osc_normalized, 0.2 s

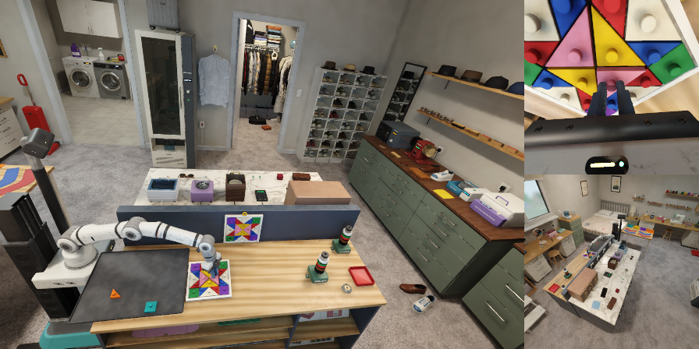R 824 -218 44, 21 -16 -96, 63 78 0, 14. Base. Camera 801 -1061 1255, 20 83 -53, 98 -16 13

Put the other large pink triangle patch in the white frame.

[0.002, -0.006, -0.029, 0.000, 0.000, 0.000, 1.00, 0.000, 0.000, 0.000]
